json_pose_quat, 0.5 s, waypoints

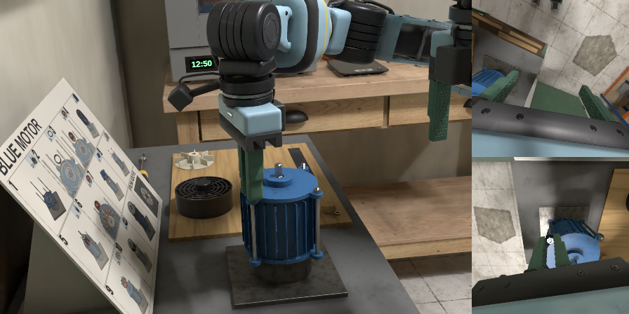R 634 -25 168, 0 0 -100, 2 -100 0, 14. L 430 144 251, 0 0 -100, 0 100 0, 110. Base. Camera 837 624 479, -25 -90 -36, -95 29 -6
{"right": {"position": [0.634, -0.025, 0.168], "rotation": [0.002, 1.000, 0.010, 0.001], "gripper": 0.014}, "left": {"position": [0.430, 0.144, 0.251], "rotation": [0.000, 0.000, -1.000, 0.000], "gripper": 0.110}, "base": [0.000, 0.000, 0.000]}

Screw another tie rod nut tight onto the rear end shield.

{"right": {"rotation": [0.002, 0.984, -0.180, 0.001], "gripper": 0.006}}
